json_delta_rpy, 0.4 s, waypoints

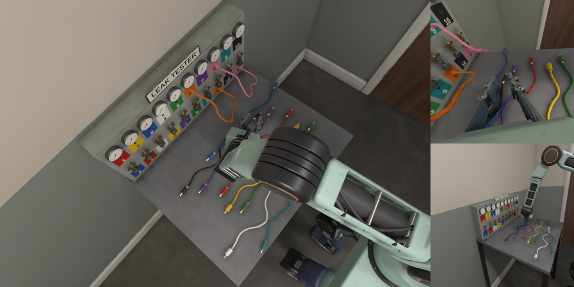R 557 -131 68, 29 -78 -56, -94 -35 0, 29. Base. Camera 319 224 938, 30 -21 -93, -75 -65 -10

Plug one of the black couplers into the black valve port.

{"arm": {"position": {"x": 11.4, "y": -23.1, "z": -17.0}, "rotation": {"roll": -0.1, "pitch": 0.1, "yaw": -7.6}, "grip": 0.16}}
